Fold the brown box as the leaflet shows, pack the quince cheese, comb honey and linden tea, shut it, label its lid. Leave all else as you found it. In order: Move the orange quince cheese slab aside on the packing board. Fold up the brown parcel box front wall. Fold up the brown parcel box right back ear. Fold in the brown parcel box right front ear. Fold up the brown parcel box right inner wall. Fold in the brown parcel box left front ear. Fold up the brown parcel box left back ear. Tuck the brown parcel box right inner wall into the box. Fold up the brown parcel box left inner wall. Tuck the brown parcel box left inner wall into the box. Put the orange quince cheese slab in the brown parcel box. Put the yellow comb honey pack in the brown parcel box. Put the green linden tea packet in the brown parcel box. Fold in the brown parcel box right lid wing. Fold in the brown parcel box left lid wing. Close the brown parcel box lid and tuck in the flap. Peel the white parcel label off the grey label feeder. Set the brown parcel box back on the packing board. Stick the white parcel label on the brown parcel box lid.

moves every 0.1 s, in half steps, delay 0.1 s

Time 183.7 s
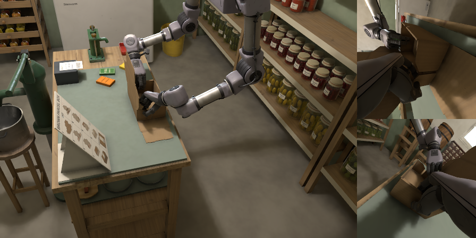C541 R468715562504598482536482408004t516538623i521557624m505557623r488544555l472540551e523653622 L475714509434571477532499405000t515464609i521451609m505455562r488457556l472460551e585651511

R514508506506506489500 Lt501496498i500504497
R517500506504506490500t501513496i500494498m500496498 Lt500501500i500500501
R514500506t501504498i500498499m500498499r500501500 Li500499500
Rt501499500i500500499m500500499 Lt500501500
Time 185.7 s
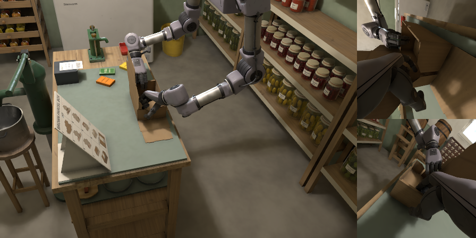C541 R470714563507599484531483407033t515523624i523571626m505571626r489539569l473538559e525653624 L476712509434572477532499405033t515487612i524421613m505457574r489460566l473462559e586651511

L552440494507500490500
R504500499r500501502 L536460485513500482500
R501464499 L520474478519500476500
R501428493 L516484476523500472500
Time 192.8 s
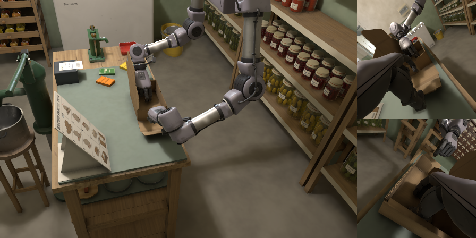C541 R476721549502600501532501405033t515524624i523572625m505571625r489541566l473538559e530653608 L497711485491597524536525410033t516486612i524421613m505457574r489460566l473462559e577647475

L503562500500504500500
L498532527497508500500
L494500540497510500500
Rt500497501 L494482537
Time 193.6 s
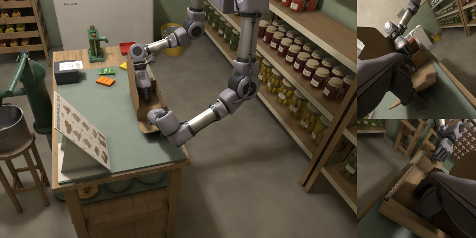C541 R476720549502600501532501405033t515523624i523572625m505571625r489541566l473538559e530653608 L496715491492597525531526409033t515487612i524421613m505457574r489460566l473462559e573649479

L485422551t500500499
Ri500504501 L487442552
L488456551t500499499
L488462551
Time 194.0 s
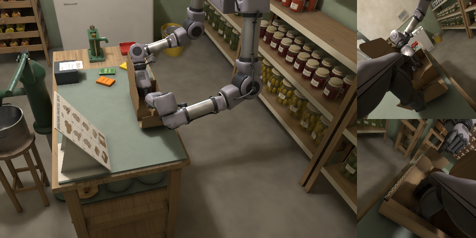C541 R476720549502600502532501405033t515523625i523572625m505571625r489541566l473538559e530653608 L493700500492597524531526409034t515488611i524421613m505457574r489460566l473462559e576649482

Rm500512504 L487468552t500499500i500501499
L487480552t500496499i500503499r500500499
L487490552t500498498i500501498r500500501
Rm500512505 L487494552t500498500i500501500r500500501
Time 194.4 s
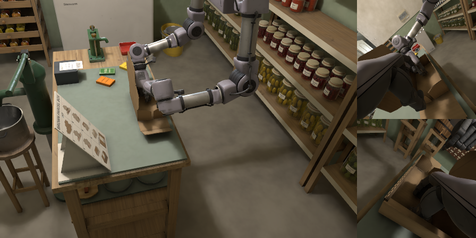C541 R476720549502600502532501405034t515523625i523572626m505571625r489541566l473538559e530653608 L489694511492597525531526409031t515486610i524422612m505457574r489460566l473462559e574652490

Ri500503501 L485502556t500495500i500504499m500500498r500500498l500500498
L484518563t500498499i500502499m500500501r500500499l500500501
L487534558t500498499i500502499m500500501l500500501
Rm500512504 L491546539t500499499i500503499r500500501l500500501
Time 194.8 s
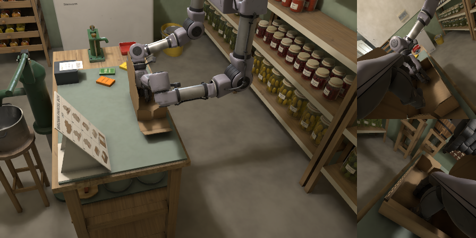C541 R476720549502600501532501405034t515522625i523571626m505571625r489541566l473538559e530653608 L486694523492596525531526409025t516481609i523425610m505457573r489460565l473463559e571653501

Rt501499499 L497552517t500498499
L500552503t500494499i499506498m500500498r500500499l500500498
Ri500503500 L503542497t500499500i500501500m500499500r500500501l500500499
L503524497m500500501r500500501l500500501
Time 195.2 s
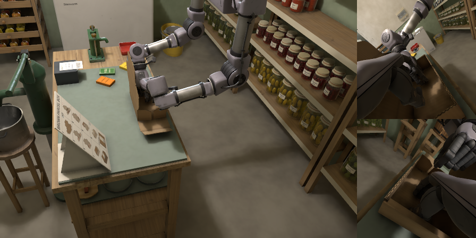C541 R476720549502600501532501405033t515522624i523571626m505570625r489541566l473538559e530653608 L484705529492596525531527409021t516479608i523429609m505457574r489460565l473462559e569654506

Rm500513504 L504494487i500498501m500500501l500500501
L510464470
L515456458
Rm500514504 L516464451499500499500
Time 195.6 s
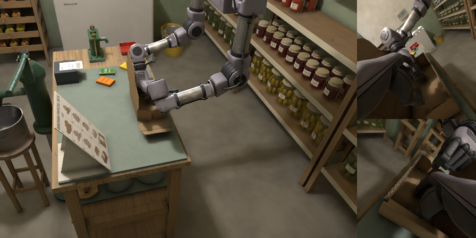C541 R476720549502600501532501405033t515522624i523571625m505570625r489541566l473538559e530653608 L485704526491596525531526409021t516479608i523429610m505456575r489460566l473463560e570654504

Rt500499501i500504501 L518476449497500497500
L518480446496500499500
L518476446496500499500
Rm500514504 L519464442
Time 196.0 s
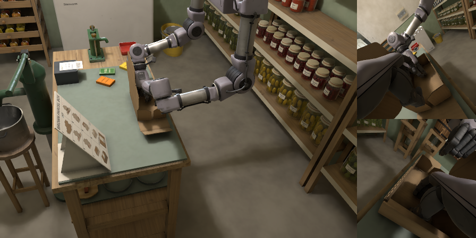C541 R476720549502600501532501405034t515522625i523571625m505571625r489541566l473538559e530653608 L488698515492597523531525408022t516479608i523429610m505456575r489460566l473462560e573653495

Rt499499500 L518456441
Ri500503500 L518454441
L516466454
L509484477
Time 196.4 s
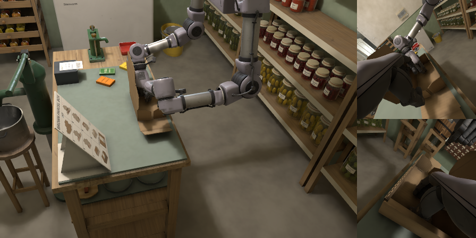C541 R476720549502600501532501405034t515522625i523572625m505571625r489541566l473538559e530653608 L492689503493597522532523408022t516479608i523429610m505456575r489460566l473462560e577649482

Rt499500500
L500500500
hold
Ri500502501 L506514486t500503500i500497500
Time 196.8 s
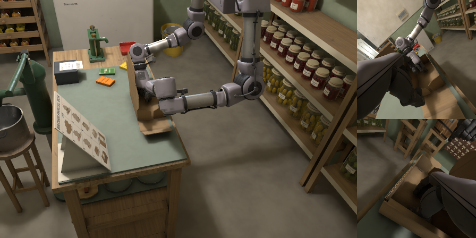C541 R476720549501600502532501405034t515523625i523572625m505571625r489541566l473538559e530653608 L493687500493597522532523408022t516479608i523429610m505456575r489460566l473462560e577648479

L513542462503500500500t500507501i501493501
Ri500501501 L521562441504500501500t500507503i501493503
L521566435
Rm500513505 L518568441501500501500i500498501
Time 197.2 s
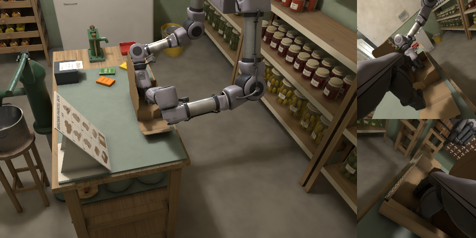C541 R476720549502600502532501405034t515523625i523572626m505571625r489541566l473538559e530653608 L495694494492597524531525409031t515485610i524422611m505456575r489460566l473462560e578647475

L515568452
Ri500501500 L512572466500500500500
Rm500513504 L507574482500500500500
L501568501
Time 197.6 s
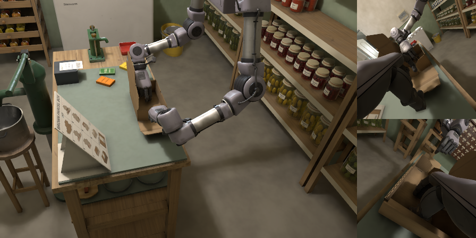C541 R476720549502600501532501405034t515522625i523571626m505571625r489541566l473538559e530653608 L498709483492596526531527409033t515487611i524420612m505456575r489460566l473462560e576646473

L494558523
Ri500501500 L490532535
L491502537
L495472530
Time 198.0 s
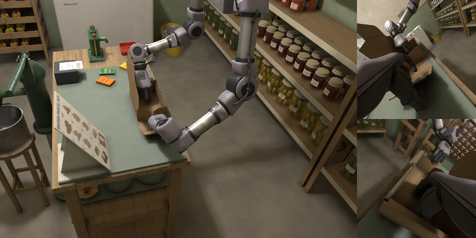C541 R476720549501600501532501405034t515523624i523572625m505571625r489541566l473538559e530653608 L497720487492596526531527409033t515487611i524420612m505456575r489460566l473462560e570648477

Rt500500499 L497450523
L494432525
Ri500500501 L491420537
Rt501499500 L488426548
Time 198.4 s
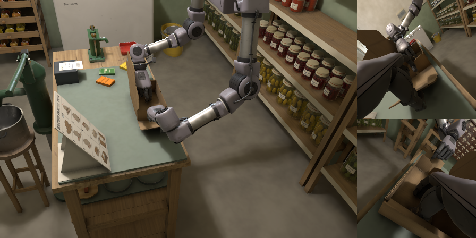C541 R476721549501600501532501405032t515523624i523571625m505570625r489541566l473538559e530653608 L495711493492596525531526409033t515487611i524420612m505456575r489460566l473462560e574649479

Rm500514505 L487442552
Rt500499501i500501500 L487454549t500499499
Rt500499501m500515504 L488462548
L488468551t500499500i500501500
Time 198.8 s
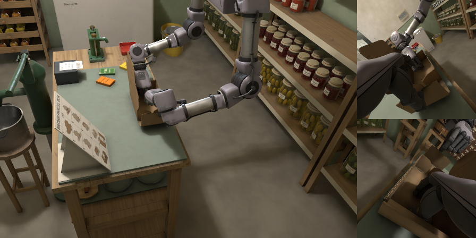C541 R476720549502600501532500405032t515523624i523571626m505570625r489541566l473538559e530653608 L492698503492596525531526409034t515488611i524420612m505456575r489460566l473462560e576650484

L487482552t500496500i500504499m500500499r500500499l500500499
L485490554t500493499i499507498m500500497r500500497l500500498
L485492554t500499498i500500499m500501500r500500499l500500501
L487502558t500499499i500501499m500501500l500500501
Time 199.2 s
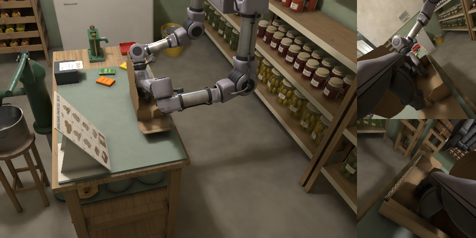C541 R476720549502600501532501405033t515523624i523572625m505571625r489541566l473538559e530653608 L489693514492596525531527409028t515483611i523425611m505456573r489460565l473462559e574652492

L484518563t500503499m500500502r500500502
L485534556t500498499i500503499m500499501
Rt500498500i500499500 L491546539t500497499i500503499
Ri500499500 L498550516
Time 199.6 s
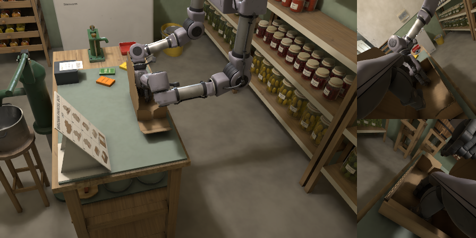C541 R476720549502600501532501405033t515523624i523572625m505571625r489541566l473538559e530653608 L485696526492596526531527409027t515483609i523426610m505457574r489460566l473462560e570654504

L501554504
L501542499t500495499i499504499m500500498r500500498l500500499
Ri500499500 L503522497t500499500i500501500m500500499r500500499l500500499
L504494487t500496499i499504499r500500499
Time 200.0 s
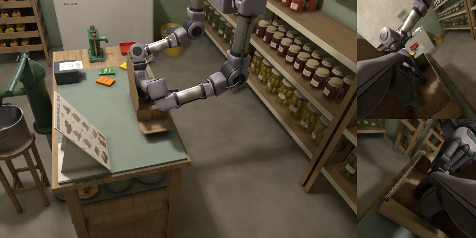C541 R476720549502600501532501405033t515523624i523571625m505571625r489541566l473538559e530653608 L484707529492596526531527409022t515479608i523429609m505456574r489460566l473462559e568654506

L510466470t500501501i500498501m500500501r500500501l500500501
L515456455
L518464449497500500500
L516476448496500499500t500501500
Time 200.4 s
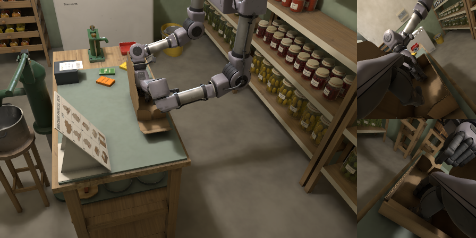C541 R476720549502600501532501405033t515523624i523571625m505571625r489541566l473538559e530653608 L486702523491596525531527409020t515478609i523429610m505456574r489460566l473463560e571653502

Ri500498500 L518480449494500497500
L516474445
L518466444
Rm500515504 L518456441
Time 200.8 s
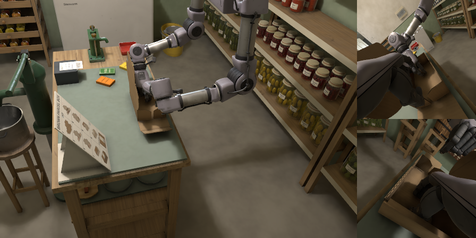C541 R476720549502600501532501405033t515523624i523571625m505571625r489541566l473538559e530653608 L489696512492597522531524408022t515479609i523428610m505456574r489460566l473462560e574652492

L519454442
L516464454
L509484477
Rm500516505
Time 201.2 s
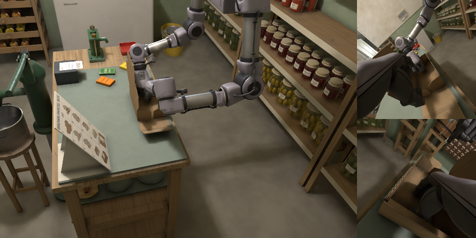C541 R476721549502600501532501405033t515522624i523571625m505571625r489541566l473538559e530653608 L493687501492597522532523408022t515479609i523428610m505456574r489460566l473462560e578648479

Rt499498501
hold
hold
hold
L503502497
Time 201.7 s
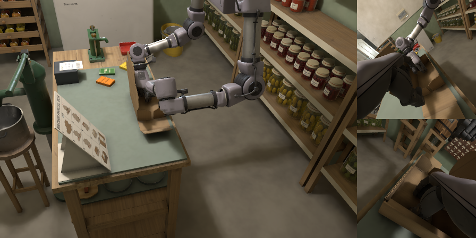C541 R476720549501600502532501405032t515523625i523570625m505571625r489541566l473538559e530653608 L493687500492597522532524408022t515479609i523428610m505456574r489460566l473462560e578648479

Rt499498500
hold
hold
L512532469503500500500t500503500i500497500
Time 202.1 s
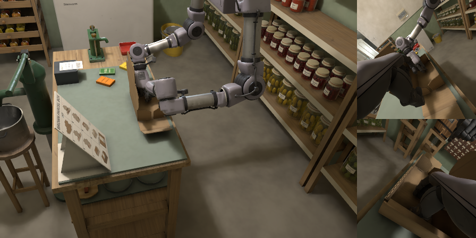C541 R476720549501600501532501405032t515523625i523570625m505571625r489541566l473538559e530653608 L493687500492597522532524408022t515479609i523428610m505456574r489460566l473462560e578648478

L521566435t500507501i501494501
Rt499497500i500500501 L526584421504500501500t500507502i501493502
L521584430
Rt500498500i500501500 L515586452501500501500
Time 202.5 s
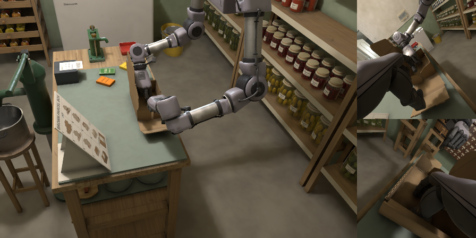C541 R476720549501600501532501405033t514522625i522569626m505571625r489541566l473538559e531653608 L497700488492596525531527409032t515486610i524421611m505456574r489460566l473462560e579646474

Ri500502500 L507586476
L500578508
Rt500500499i500503500 L493562532
L491526539
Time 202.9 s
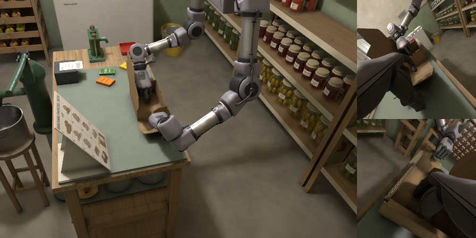C541 R476720549501600501532501405034t514521624i522569625m505571625r489541566l473538559e530653608 L498717485492596526531527409033t515487611i524420612m505456574r489460566l473462560e573647475

Rm500516504 L491490534
Rt500499500i500502500 L493474530
Rt500499501 L493472530
Rm500517505 L495468530
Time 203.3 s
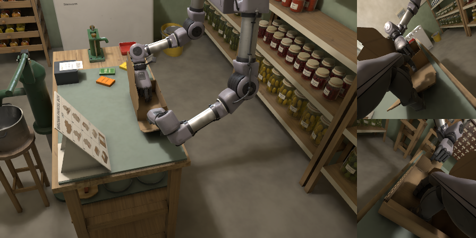C541 R476721549501600501532501405032t515523624i523571625m505571625r489541566l473538559e531653608 L495716492491596525531527409033t515487611i524420612m505456574r489460566l473462560e572649480

Rt501503500i500499500m500503502 L494462531
Rt501509499i500496500m500496500r500500497l500500498 L491460531
Rt501512498i500494499m500494499 L493460532
Rt501511498m500495499r500500497l500500498 L493460532
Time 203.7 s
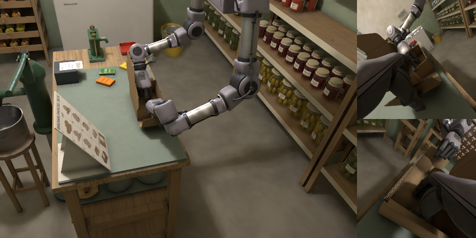C541 R476721549501600502532501405031t515524624i523570625m505570625r489541565l473538558e530653608 L493708499491596525531526409034t515487611i524420612m505456574r489460566l473462560e575650483

Rt501506499i500497500m500498500r500500497l500500498 L493464532t500499500
Rt500501500i500499501m500502501r500500497l500500498 L496478521
Rt500498501r500500497l500500498
R506520509t500497501i500500501m500503501r500501498l500501498 Lt500499500
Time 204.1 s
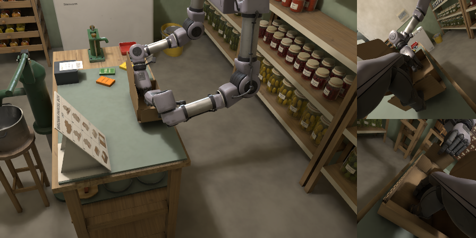C541 R476721548502600502532501405023t515529623i522569625m505566624r489541561l473538556e530653607 L492702504491596525531526409034t515487611i524420612m505456574r489460566l473462560e575651486

Rt500496501r500501500l500501499
R504522510m500503501r500500502l500500501
Ri500501501r500499503l500499502
Rt500495501m500503501l500499502 L500500503
Rr500500502l500500502
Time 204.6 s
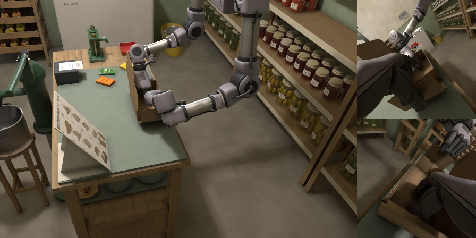C541 R476721548502600502532501405024t515529624i522569625m505567624r489541561l473538555e530653607 L492702504491596525531527409034t515487611i524420612m505456574r489460566l473462560e575650485

L501500504
Rm500503501l500500501
Ri500502501r500500501
hold
Rl500500501 L497490517t500498500
L490472544
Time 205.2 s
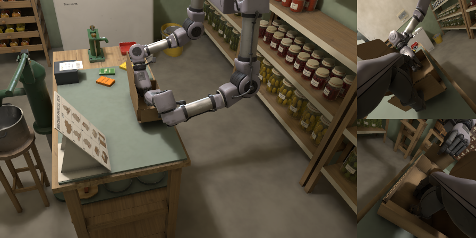C541 R476721548503600502532501405024t515529624i522568625m505567624r489541564l473538558e530653607 L492702504491596525531527409034t515487611i524420612m505456574r489460566l473462560e575651486

L482464568i500501500
L478468583t501495499i500505499m500500499r500500499l500500499
L478484580i500505499m500500497r500500497l500500498
L479500573i500504499l500500497
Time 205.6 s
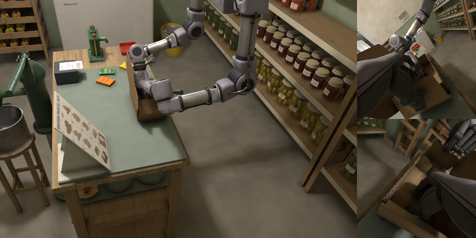C541 R476721548503600502532501405024t515529624i522568625m505568624r489541564l473538558e530653607 L488696516491596525531526409032t515486611i524422612m505456574r489460566l473462560e573652495

L485520556t500497499i500502499m500500497r500500497
L492538538t500495497i500504497m500500497r500499498l500499498
L497550520i500504498r500499498
L500554506t500494498i499506498m500500498l500499498
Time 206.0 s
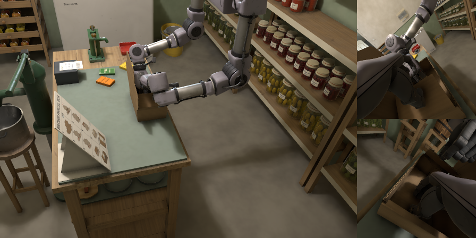C541 R476721548503600502532501405024t515529624i522569625m505568624r489541564l473538558e530653607 L485699528492596525531526409024t516481609i523427610m505456570r489460562l473462556e570654506

L503544500t500494499r500500499
L504526499t499501501i500498501m500500506r500501505l500501504
L504500490t499504501m500500506
L510470473t500505502
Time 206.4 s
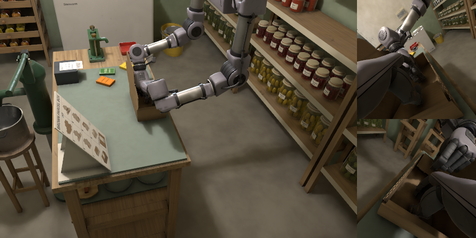C541 R476721548503600502532501405024t515529624i522569625m505568624r489541564l473538558e530653607 L484707528492596525531526409016t515475607i523432608m505456570r489459562l473462556e569654506

L515456458500500500500t500504501m500500501
L516464451499500499500
L516476448497500497500
L518478446496500499500t501500500
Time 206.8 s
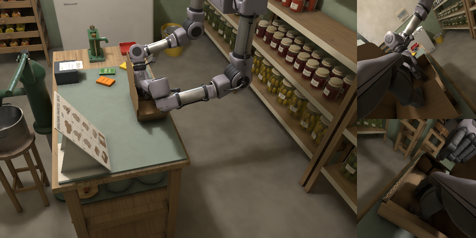C541 R476721548503600502532501405024t515529624i522569625m505568624r489541564l473538558e530653607 L487700521492597524531526409023t515480609i523428609m505456574r489460566l473462559e571653500

L518474446
L518466446
L518456444t500499500
L519452442t500498500
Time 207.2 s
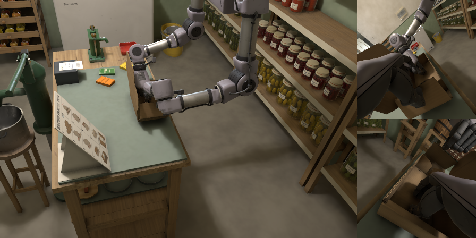C541 R476721548503600501532501405024t515529624i522569625m505568624r489541564l473538558e530653607 L490695509492597522532524408023t516481609i523428609m505456574r489460566l473462559e575651489

L516466456
L507484479
hold
hold
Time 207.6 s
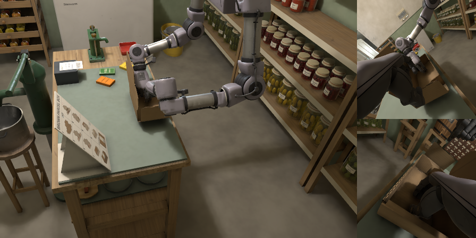C541 R476721548502600502532501405024t515529624i522568625m505568624r489541564l473538558e530653608 L493687500492597522532524408021t516479609i523428609m505456574r489460566l473462559e578648479

hold
Lt499501501i500499503m500500501
L501500501t499505507i500492510m500499511
Lt499517514i501480515m500488532
Lt500527513i502474511m500459546
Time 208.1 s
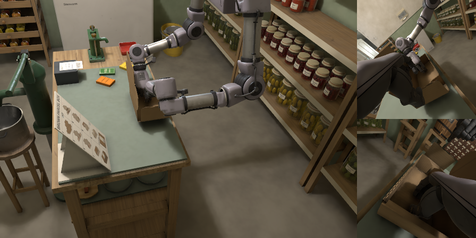C541 R476721548502600502532501405024t515529624i522569625m505568624r489541564l473538558e530653607 L493687500492597522532524408024t515480611i523425614m505457578r489460566l473462559e578648479

Lt500526506i502479504m500446537
Li501490500m500457515
Lm500475502
Li500497499m500488499
